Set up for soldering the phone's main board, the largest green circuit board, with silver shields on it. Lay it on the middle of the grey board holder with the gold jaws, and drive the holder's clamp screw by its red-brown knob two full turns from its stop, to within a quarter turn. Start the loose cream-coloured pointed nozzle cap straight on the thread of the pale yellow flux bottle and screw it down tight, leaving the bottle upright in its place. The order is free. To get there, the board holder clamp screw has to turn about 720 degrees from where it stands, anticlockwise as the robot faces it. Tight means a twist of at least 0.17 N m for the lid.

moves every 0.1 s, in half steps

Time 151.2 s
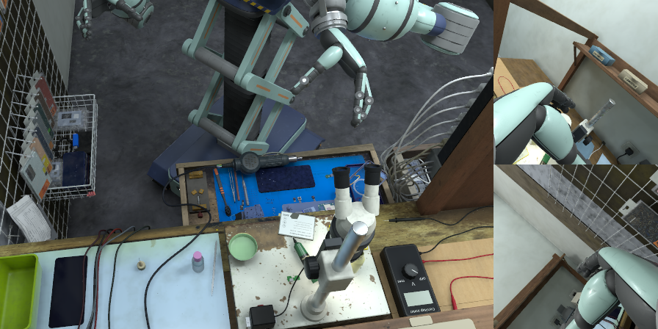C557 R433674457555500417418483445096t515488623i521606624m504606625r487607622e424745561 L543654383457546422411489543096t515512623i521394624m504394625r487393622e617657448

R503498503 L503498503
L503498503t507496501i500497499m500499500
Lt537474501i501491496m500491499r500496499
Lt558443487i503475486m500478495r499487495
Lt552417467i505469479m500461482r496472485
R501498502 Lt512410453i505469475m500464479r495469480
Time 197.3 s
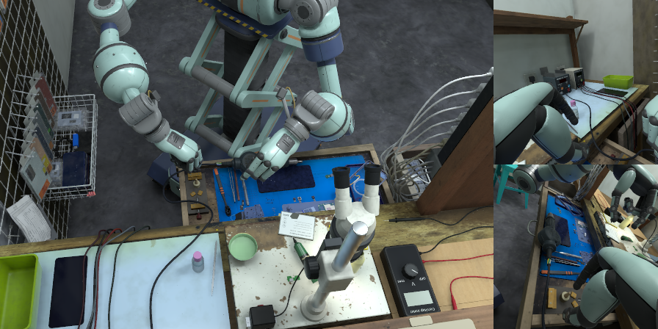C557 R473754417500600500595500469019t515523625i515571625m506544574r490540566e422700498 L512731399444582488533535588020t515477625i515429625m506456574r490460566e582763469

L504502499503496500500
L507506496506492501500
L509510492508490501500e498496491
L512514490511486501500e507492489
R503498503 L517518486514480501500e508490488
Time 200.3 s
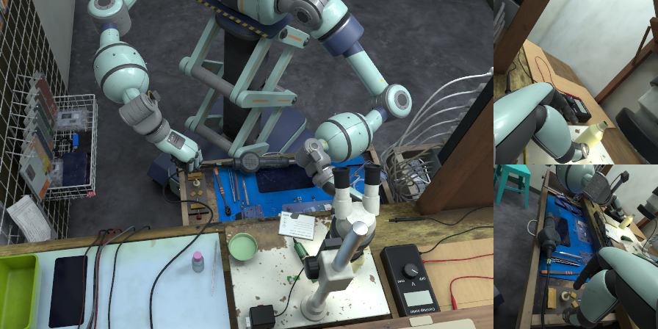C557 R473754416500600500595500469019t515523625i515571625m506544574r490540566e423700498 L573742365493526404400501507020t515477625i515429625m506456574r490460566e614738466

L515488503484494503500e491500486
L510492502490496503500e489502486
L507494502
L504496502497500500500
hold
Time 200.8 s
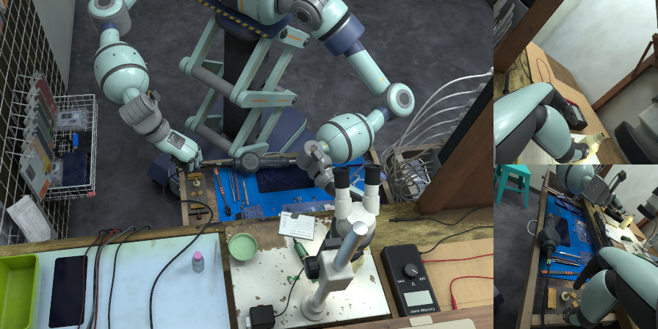C557 R473754416500600500595500469019t515523625i515571625m506544574r490540566e423700498 L575740364496517402400500504020t515477625i515429625m506456574r490460566e615737465

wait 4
L502500506
hold
hold
hold
Lt500501500i500499501
Lt500509501i501494501m499502509r500501505
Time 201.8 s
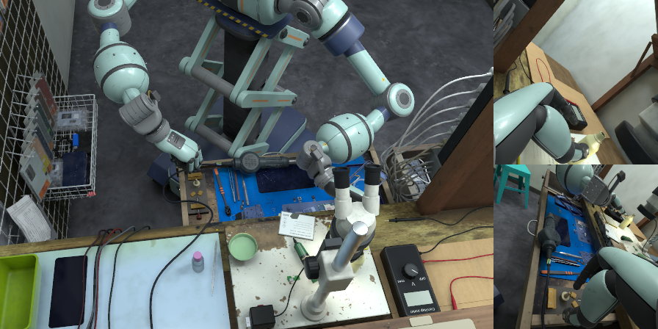C557 R473755416500600500595500469019t515523625i515571625m506544574r490540566e423700498 L575740365496517402400500504020t515477625i515429625m506456574r490460566e615737465

Lt500518502i501482502m498490532r499498526
Lt500528500i502474500m497461548r498472551
Lt501523499i505473498m498439540r497444550
Lt500518497i505486498m499447519r499443530
Li504492498r500462507
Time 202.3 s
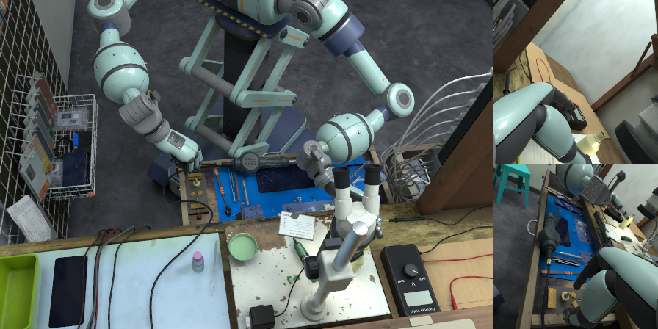C557 R473755416500600500595500469019t515523625i515571625m506544574r490540566e423700498 L575740365496517402400500504092t516507625i520397625m503404626r488414624e615737465

Lm501490499r500483498
Lr500489498
Lt500501500m500498500
hold
R503500503 L504498499i500499500
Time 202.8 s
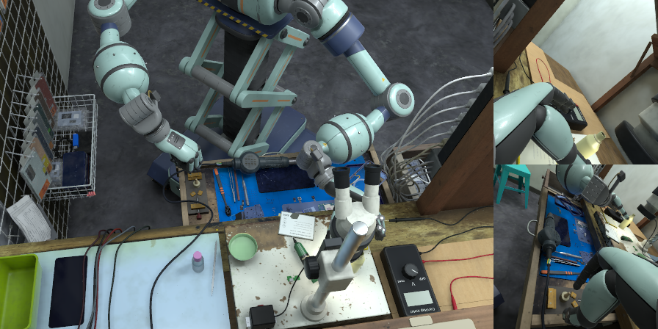C557 R473755416500600500595500469019t515523625i515571625m506544574r490540566e423700498 L575740365496517402400500504096t515512623i521395624m504394625r488394622e615737465

R513506497 L504502486497500500500e470526488
R524514491 L504506471496500501500e456544490
R530520489 L502510462494500502500e444550489
R525522490 L501510460493500501500e442546486
R519522495 L501510460492500499500e440542484
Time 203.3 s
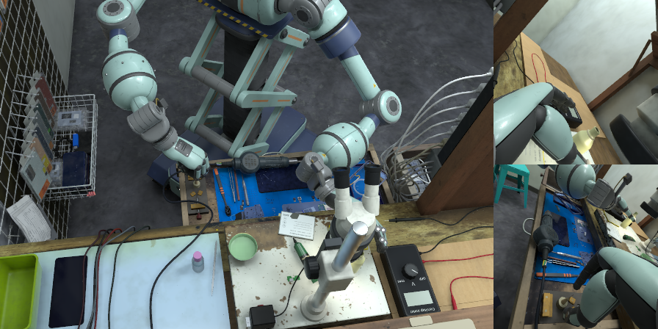C557 R478759413500600500595500469019t515523625i515571625m506544574r490540566e429702495 L575741356496513401400500504096t515512623i521394624m504394625r488393622e607745465

R511526501 L501510463493500501500e440540484
R505526503 L502508465493500501500e439536485
R504522505 L503506472493500501500e445528486
R502512506 L501502486e460516486
L502500499
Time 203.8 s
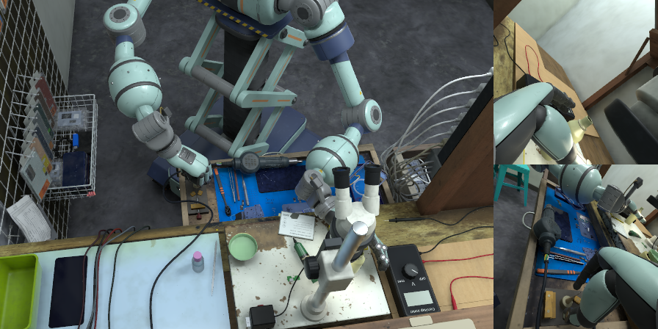C557 R479765413500600500595500469019t515523625i515571625m506544574r490540566e432706495 L574743348496507400400500504096t515512623i521394624m504394625r488393621e597752464

hold
hold
hold
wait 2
R500496503
hold
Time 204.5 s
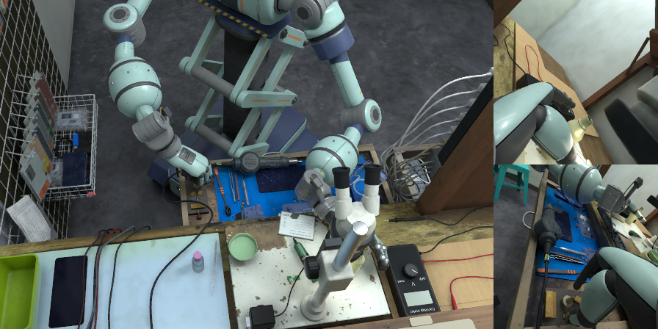C557 R479765413500600500595500469019t515523625i515571625m506544574r490540566e432706495 L574743348496507400400500504096t515512623i521394624m504394625r488393621e597752464

hold
R502498506t500501500 L502500499
R502504506t500503500i500497500 L500502490e466512484
R501508507t501510498i501492499m500500499r500500499 L499504480e449520482
R501512507t500502500i500499500m500500499r500501500 L497506474e441522481
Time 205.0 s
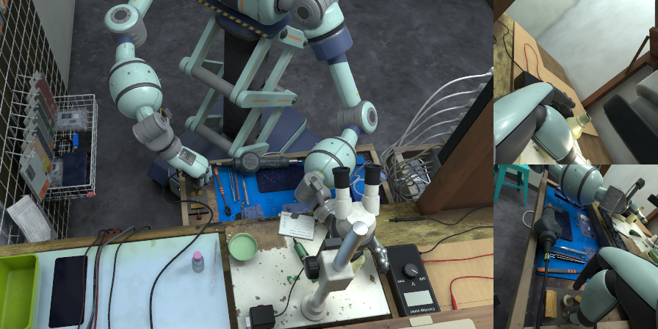C557 R479766413500600500595500469014t515526624i515568625m506544574r490540566e432706494 L574744345496507400400500504096t515512623i521394624m504394625r488393621e594754464

R501510507t500503499i500498499r500500499 L498504473e439518480
R502508506t499496501i499502501m500500501r500500501 L498506478e447512479
R502506506t500498500 L499504483e455506480
R502506506 L499502486e461504480
R499504506t500499500 L501500489e464502481
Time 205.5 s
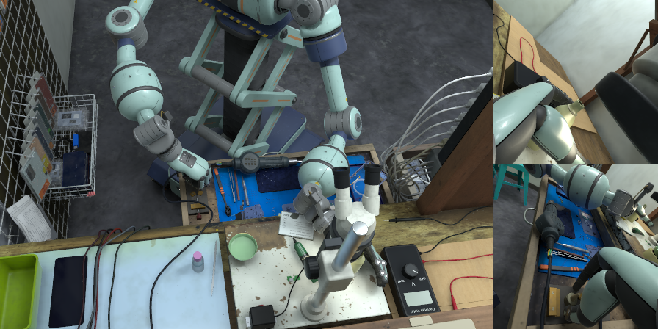C557 R480769413500600500595500469014t515526624i515568626m506543574r490540567e433708495 L573745339496507400400500504096t515512623i521394624m504394625r488393621e584758461

R499504506 L501502489e470500483
R501502507r500500499 L501500492
R502502506 L502500496
hold
hold
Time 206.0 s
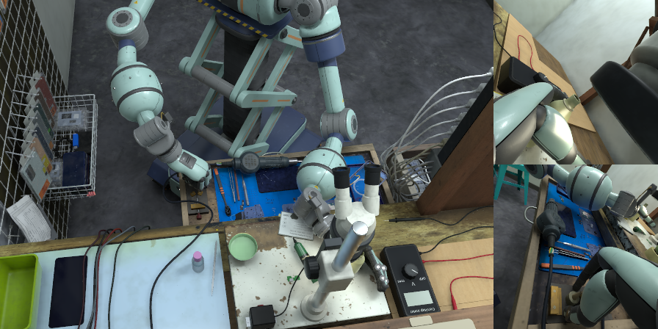C557 R479770413500600500595500469015t515526624i515568626m506543574r490540566e433709495 L573745336496507400400500504096t515512623i521394624m504394625r488393621e582758460

Rt500501500i500497499
Rt500505500i500494500
hold
R502496506t500504500i500495500
Rt500504500i501493500
Ri501494500
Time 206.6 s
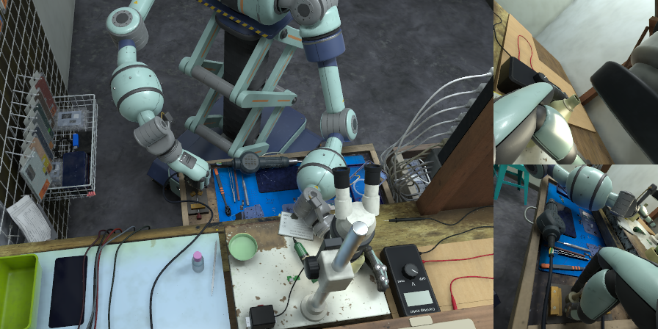C557 R480770413500600500595500469007t515530624i515561626m506544575r490540566e433709495 L573745336496507400400500504096t515512623i521394624m504394625r488393621e582758460

Ri500496499
Rt501510497i502490496m500500498r500500498
Rt502518494i503483493m500500497r500500497
Rt502520492i503482492
Rt502521493i503480493m500500497r500500497
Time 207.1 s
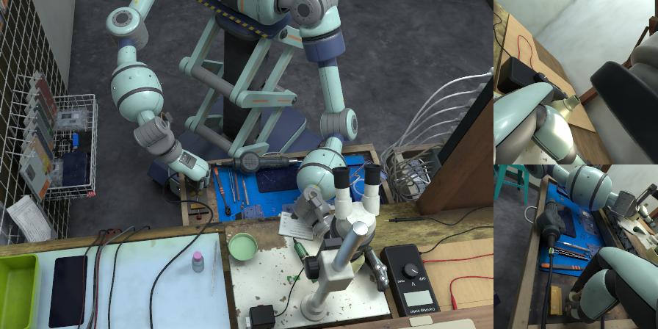C557 R479770413500600500595500469004t515532624i516559625m506544572r490540563e433709495 L573745336496507400400500504096t515512623i521394624m504394625r488393621e582758460

Rt502520493m500500497r500500497
Rm500500497
Ri504480492m500500497r500501497
hold
Rm500500497r500501497
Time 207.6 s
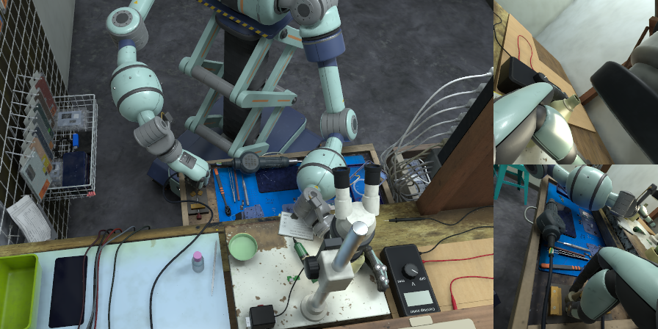C557 R480770413500600500595500469004t514532624i519559626m506544568r490541559e433709495 L573745336496507400400500504096t515512623i521394624m504394625r488393621e582758460

hold
Rt504519494m500500497r500501498 Lm500505500r499503500
Li500504501m500507501r499507502
Rt505520493m500500497r500501499 Li502507502m499507501r497507502
Li503507502m498506501r497507501
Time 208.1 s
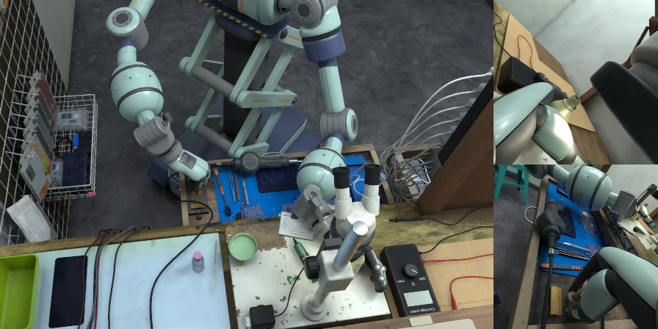C557 R480770413500600500595500469004t514532624i519559626m506544564r490542556e433709495 L573745336496507400400500504096t515512623i522399626m503400626r486400623e582758460

Li503507502m499507500r497507501
Rt505520493m500501499 Li503507501m501507500r498507501
Li502507501m502507500r498507501
Li502507501m501507500r499507501
Rt505520493 Li501507501m501507500r500507500
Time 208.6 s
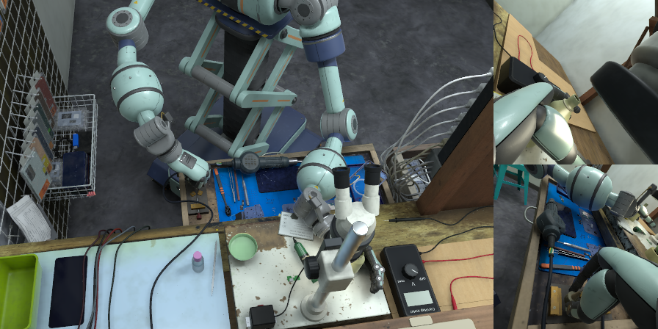C557 R480770413500600500595500469005t515532624i519559626m506545562r490543556e433709495 L573745336496507400400500504087t515512623i526410628m504411626r483411624e582758460

Li500507501m500507500r501507500
Li500507500m500507499r501507500
Li499507500m500507499r501507500
Li499507500m500506499r501507500
R501494504 Li499507500m500506499r501507499
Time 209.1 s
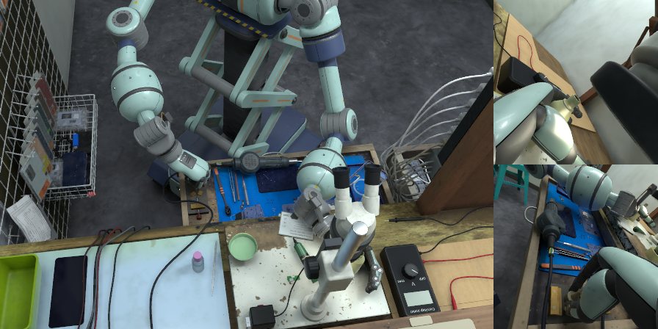C557 R480770413500600500595500469005t517532624i519559626m506545562r490543556e433709495 L573745336496507400400500504076t515512623i525421628m504421625r484422624e582758460

R501478504 Li499507500m500506499r501507499
R499460506 Li499507500m500506499r501506499
R498452507t504520493 Li499507499m500506498r501506499
R498450510500498500500 Li499507499m500506498r501506499
R488446523500488500500 Li499507499m500506498r501506499
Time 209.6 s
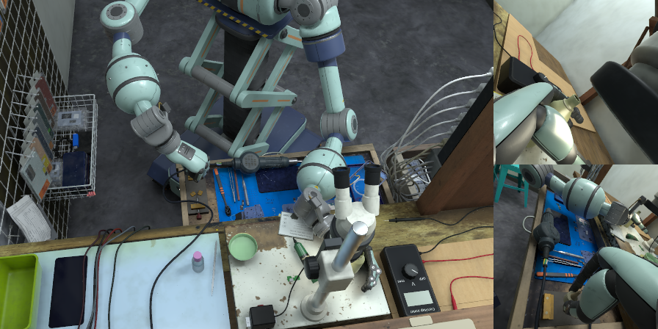C557 R479760414500600500595500470005t518532624i519559626m506545562r490543556e430704495 L573745336496507400400500504066t515512623i524432627m504431623r486431623e582758460

R475444539500480500500e475476507 Li499507499m500506498r501506498
R463442553500472500500 Li499507499m500506498r501506498
R458440563500468500500 Li499506499m500506498r501506498
R458440565500466500500 Li499506498m501506497r501506498
R456438567502464499500 Li499506498m501506497r501506498
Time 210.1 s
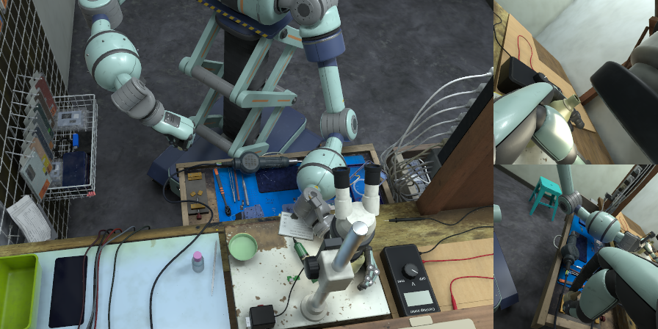C557 R469745428500600499600500497005t519532624i519559626m506545562r490543556e417697501 L573745336496507400400500504056t515512623i522442625m505440619r487441620e582758460

R458440565503464500500e473478517 Li499506498m500506497r500506498
R457440564503464500500e476476517 Li499506498m500505497r500506497
R458440563502466499500e477480516 Li499506498m500505497r501506497
R460444559502468499500e480480514 Li499506498m500505497r501506497
R468456549501474502500 Li499506497m500505497r501505497
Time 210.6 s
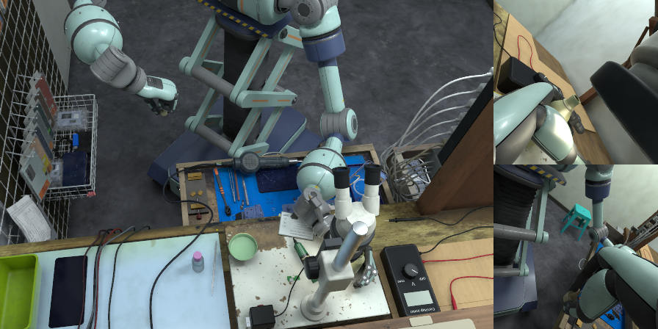C557 R457730444500600500596500527005t519532624i519559626m506545562r490543556e407690508 L573745336496507400400500504048t515512623i521451622m505448615r488450616e582758460

R479468535501480502500 Li500506497m500505496r501505497
R490480519 Li500506497m500505496r501505497
Li499506497m500505496r501505497
Lm500505496r500505496
Li499503498m500504496r500505496
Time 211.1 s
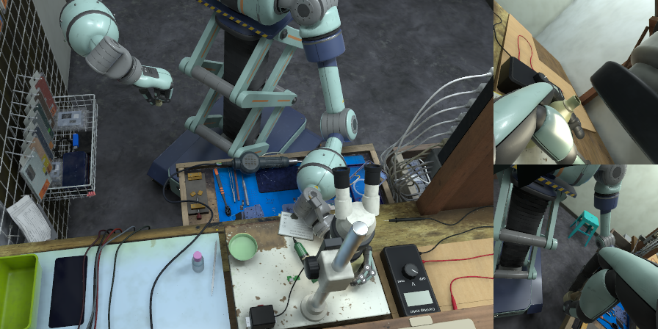C557 R455726447500600500594500533005t519532624i519559626m506545562r490543556e405688510 L573745336496507400400500504040t515512623i520459618m505456609r489457610e582758460

Lm501504496r501505496
Li500501499m500504496r501504496
R503500503 Li500501499m500504496r502504496
Li500501499m500504496r501504496
R503500503 Li500501499m500504496r501504496
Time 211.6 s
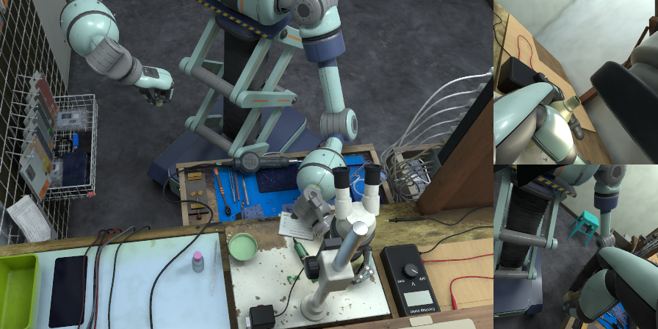C557 R455727447500600500594500533005t519532624i519559626m506545562r490543556e405688510 L573745336496507400400500504036t515512623i520461616m505462602r491464604e582758460

Li500501499m500504496r501504496
Li500501499m500503496r501504496
Li500501499m500503496r500504496
Li500502497m500507488r500509488
Li500502497m500507488r500508488
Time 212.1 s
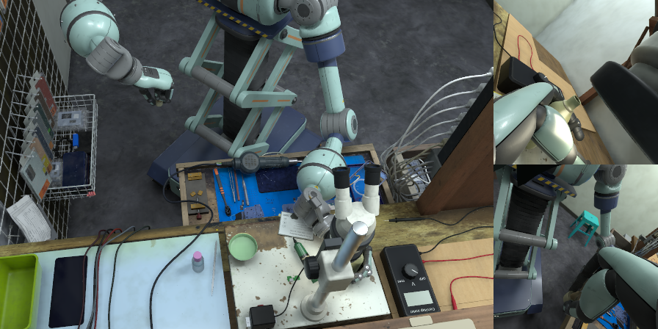C557 R455727447500600500594500533005t519532624i519559626m506545562r490543556e405688510 L573745336496507400400500504031t515512623i520463613m505469592r492473594e582758460

Li500502496m500506488r500507488
Li500502496m500502491r500503492
Li499502496r500501493
Li499503495m500499495r500499495
Li499502495m500498495r500499495
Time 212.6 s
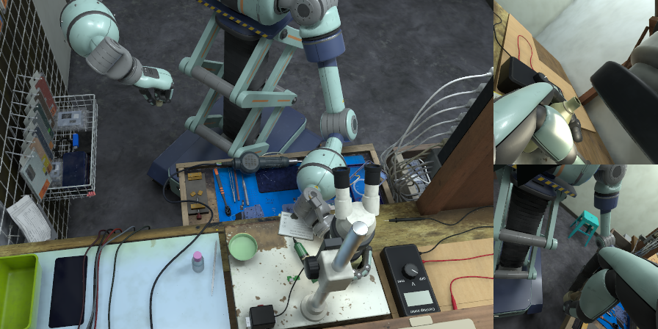C557 R455727447500600500594500533005t519532624i519559626m506545562r490543556e405688510 L573745336496507400400500504028t515512623i519467607m505472580r492477581e582758460

Li500502495r500499495
Li500502495m500498496r500499495
Li500502495m500497496r500498495
Li500501495m501497496r500498496
Li500501495m501497496r500498496
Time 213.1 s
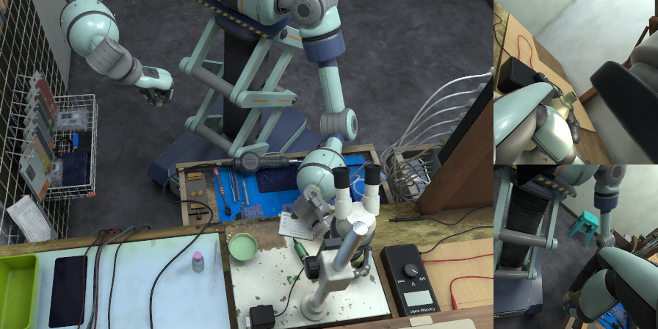C557 R455727447500600500594500533005t519532624i519559626m506545562r490543556e405688510 L573745336496507400400500504028t515512623i519470598m506468574r492474574e582758460

Li500501495m501497496r500498495
L501494504i500501495r500498495
L502488509i500501495r500498495
L504484517i500501495r500498495
L503486529i500500495r500498495
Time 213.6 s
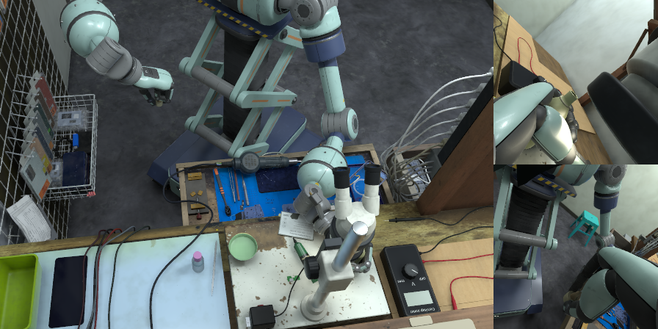C557 R455727447500600500594500533005t519532624i519559626m506545562r490543556e405688510 L573743338496507400400500504028t515512623i519471591m506467571r491471568e583758461

L504488536i500500495r499498495
L503490539
L504492530
L503498516
hold
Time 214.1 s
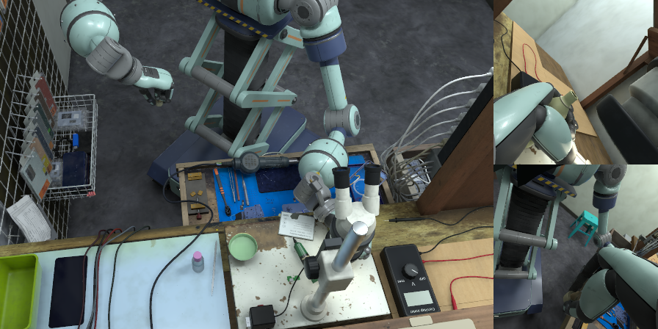C557 R455727447500600500594500533005t519532624i519559626m506545562r490543556e405688510 L573742345496507400400500504028t515512623i519471587m506467571r491471567e585760466

L501500502
hold
Le502486483
L501496502e519474476
Le528468472
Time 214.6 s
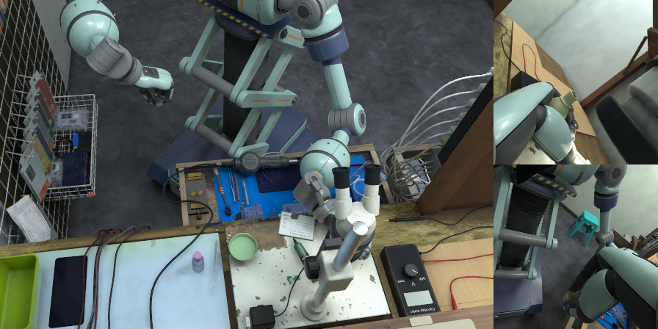C557 R455727447500600500594500533005t519532624i519559626m506545562r490543556e405688510 L573742345496507400400500504028t515512623i519471587m506467571r491471567e588758465

R503500503 Le527468470
L501496502e526464468
L503490513500502500500e532462476
L505484537500506500500e540470498
L503480560500510500500e542484520
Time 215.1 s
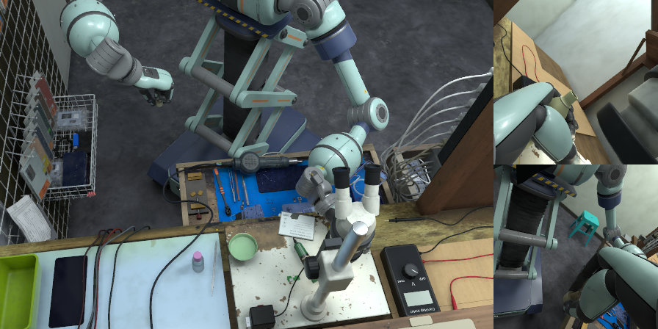C557 R455727447500600500594500533005t519532624i519559626m506545562r490543556e405688510 L574740350493507400400500507028t515512623i519471587m506467571r491471567e601749463

L497474575500512500500e541492534
L481474580500514500500e528498534
L456476575498516501500e511504522
L429484565498516501500e487516506
L412490551496514501500e464526488
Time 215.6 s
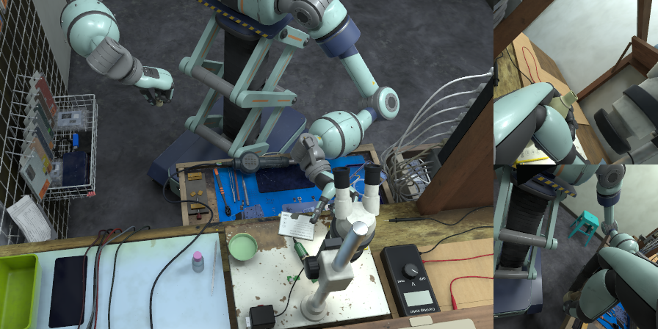C557 R455727447500600500594500533005t519532624i519559626m506545562r490543556e405688510 L562735369479506402402500521028t515512623i519471587m506467571r491471567e610748473

L405490542496514501500e449530479
L401492540496514501500e443532477
L401492540496516501500e438532478
L399494541497516500500e435534481
L403496543497516500500e432534483
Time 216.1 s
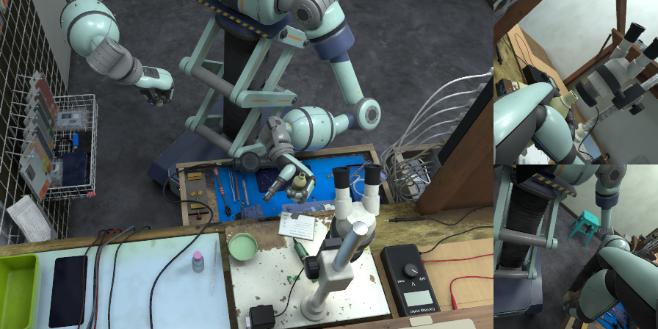C557 R455727447500600500594500533005t519532624i519559626m506545562r490543556e405688510 L535733379467503406406500533028t515512623i519471587m506467571r491471567e598755470

L405500544498516501500e433532488
L404502547498516501500e434530492
L405504552497518500500e435526496
L409510553497518500500e439526501
L411512555498518501500e440524505
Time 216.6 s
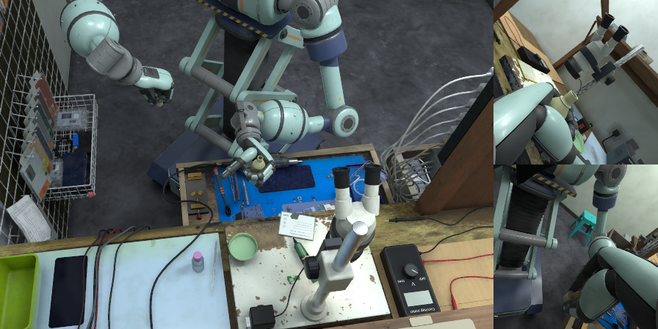C557 R455727447500600500594500533005t519532624i519559626m506545562r490543556e405688510 L509735393453501412412500547028t515512623i519471587m506467571r491471567e584763470

L412514557498518501500e441522507
L413518558498520501500e444520510
L416522561500520500500e449520513
L417522563500520500500e450518515
L418524564500520500500e450516515
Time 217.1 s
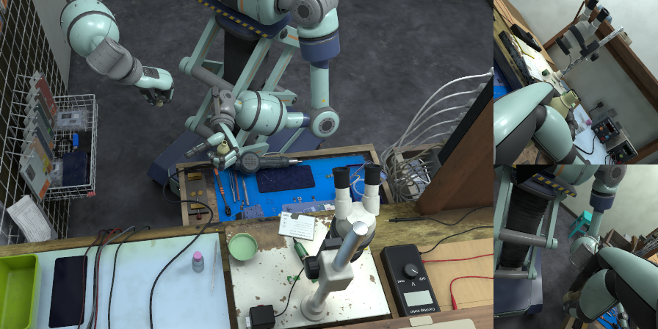C557 R455727447500600500594500533005t519532624i519559626m506545562r490543556e405688510 L485740409439500421421500561028t515512623i519471587m506467571r491471567e571768474

L419526566500520500500e451514516
L419524566500520500500e453512512
L418524564500520500500e453500487
R507500502500496500500 L420524563500520500500e455488457
R517504499500488500500 L423522560500518500500e452478444
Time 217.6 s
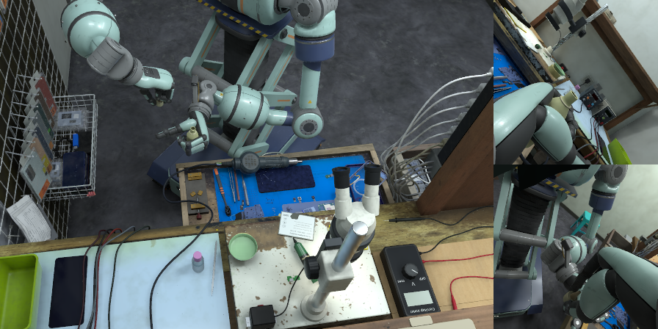C557 R456727447500600500594500535005t519532624i519559626m506545562r490543556e405688509 L463747426426500433433500574028t515512623i519471587m506467571r491471567e561770474

R526506494500480500500 L433520554500516500500e451476447
R531508493500478500500 L447516543500514500500e457480457
R532508495500478500500 L467510527500510500500e469486471
R530508496500478500500 L486502514e483492486
R529506494500478500500
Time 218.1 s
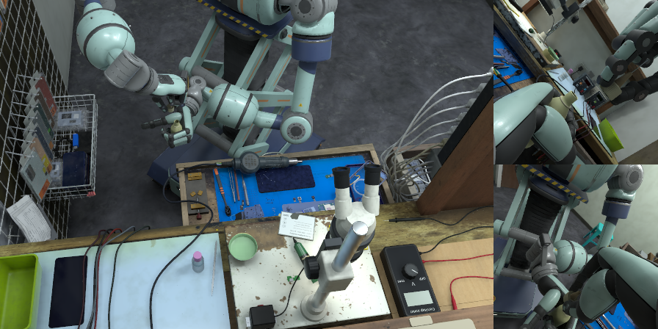C557 R463729444500600500585500553005t519532624i519559626m506545562r490543556e414689503 L453750434421500439439500579028t515512623i519471587m506467571r491471567e553766466

R527508496500480500500
R522506498498484501500e539498476 Le496498495
R513502500e526498484
Re516500492 L501498502e495496497
Le493500498
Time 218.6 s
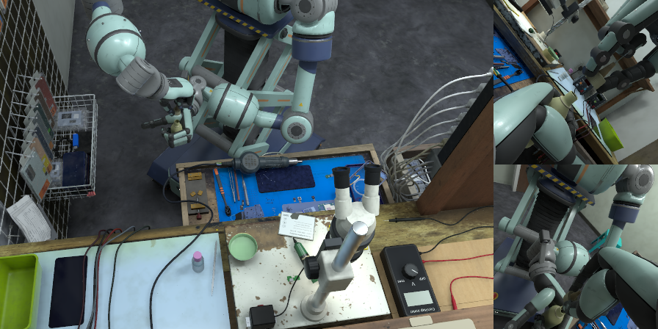C557 R467731443499600500579500561005t519532624i519559626m506545562r490543556e419688499 L453750434421500439439500579028t515512623i519471587m506467571r491471567e553766466

hold
R500498503
hold
hold
R500498503
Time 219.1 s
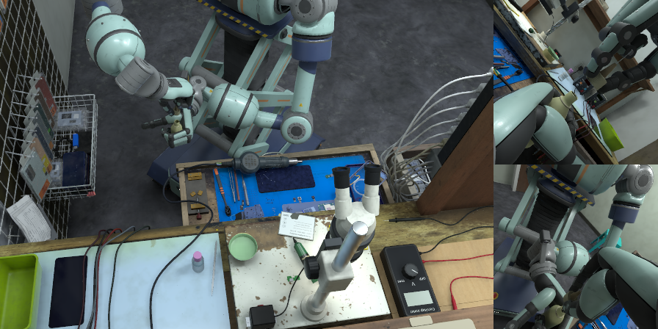C557 R467730443500600500579500561005t519532624i519559626m506545562r490543556e419688499 L453750434421500439439500579028t515512623i519471587m506467571r491471567e553766466

L500498500
hold
hold
hold
R502504499500512500500
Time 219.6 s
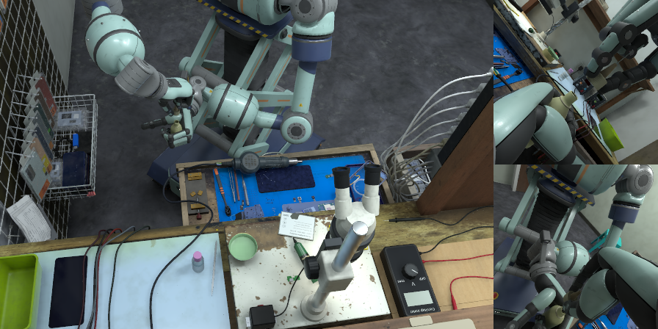C557 R466730443500600500580500560005t519532624i519559626m506545562r490543556e419688499 L453750434421500439439500579028t515512623i519471587m506467571r491471567e553766466

R501510494499524498500
R499516493497530500500
R502516493497532500500
R502516496497530500500e486508509
R500512500497524500500e489508506
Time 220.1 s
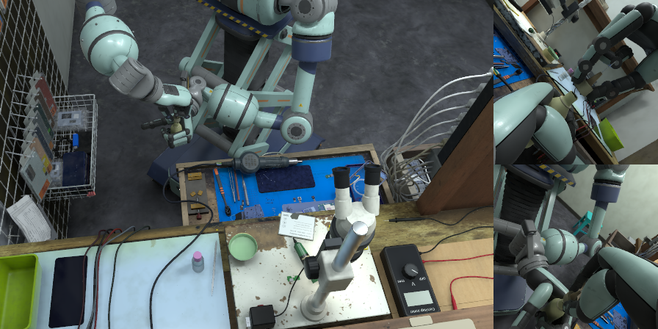C557 R466735440500600498593501537005t519532624i519559626m506545562r490543556e414690502 L453750434421500439439500579028t515512623i519471587m506467571r491471567e553766466

R500506503498514501500
hold
R503500503500500500500
hold
hold
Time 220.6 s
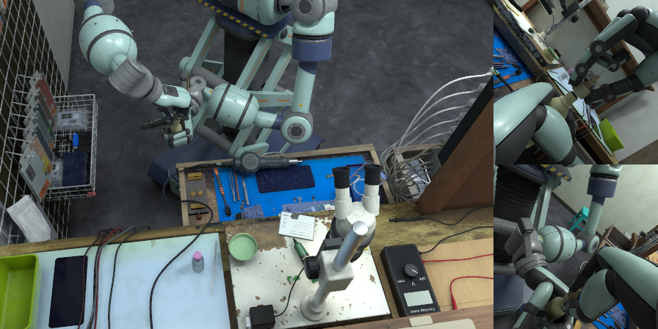C557 R466736440500600498594501533005t519532624i519559626m506545562r490543556e412691503 L453750434421500439439500579028t515512623i519471587m506467571r491471567e553766466

R500502503
R500508503
R501510504
R501510504
R500510503
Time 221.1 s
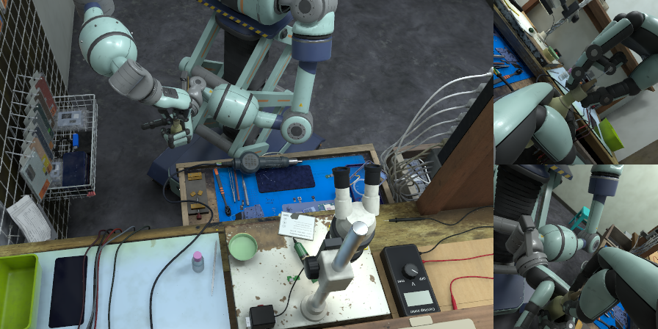C557 R466737440500600498594501533005t519532624i519559626m506545562r490543556e412692504 L453750434421500439439499579028t515512623i519471587m506467571r491471567e553766466

R500508503t503519493 Li500500498
R501508504
R501508504
Li500499498
Lr500499498
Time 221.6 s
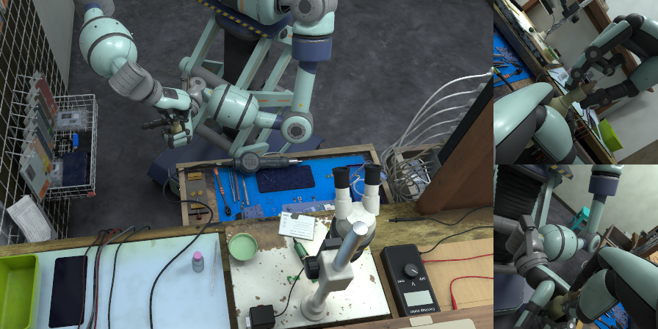C557 R466738440500600498594501533005t519531624i519558626m506545562r490543556e412692504 L453750434421498439439500579029t515512623i519470584m506467571r490471567e553766466

hold
L501496502502500496500
R500506503
hold
hold
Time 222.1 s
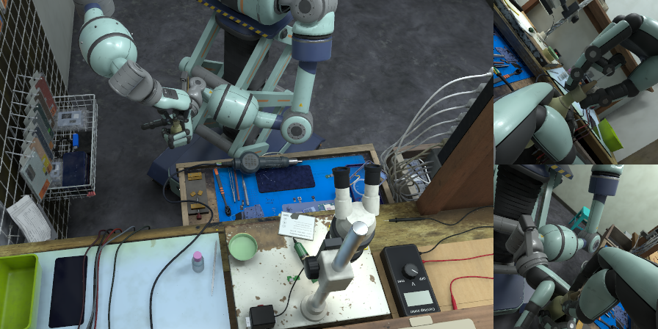C557 R466738440500600498594501533005t519531624i519558626m506545562r490543556e412692504 L453750434421499439439500579029t515512623i519470583m506467571r490470567e553766466

R500500503
R500496503
R504496502499500506500
R507498502498500510500
R505498503498500510500
